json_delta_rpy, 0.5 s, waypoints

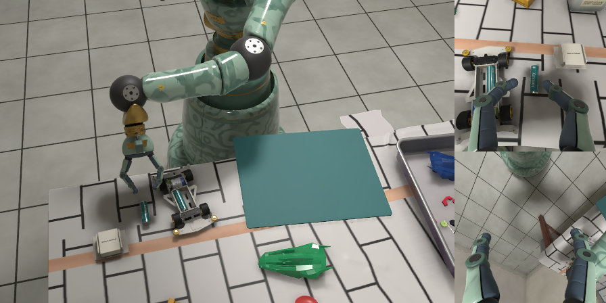R 357 21 1005, 0 0 -100, 0 100 0, 83, tips 0 -50 96, 0 49 97. L 626 239 811, 46 53 -72, 75 -66 0, 26, tips 0 19 97, 0 -18 97. Camera 955 650 1534, -52 -36 -77, -59 81 2

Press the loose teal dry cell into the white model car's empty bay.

{"right": {"position": {"x": 0.3, "y": -0.3, "z": -0.1}, "rotation": {"roll": 0.1, "pitch": -0.1, "yaw": 0.0}}, "left": {"position": {"x": 19.5, "y": 8.2, "z": -49.3}, "rotation": {"roll": 0.8, "pitch": -0.6, "yaw": 0.5}, "grip": 0.30, "thumb": {"thumb_x": 0.0, "thumb_y": -1.0, "thumb_z": 0.0}, "index": {"index_x": 0.0, "index_y": 1.0, "index_z": 0.0}}}
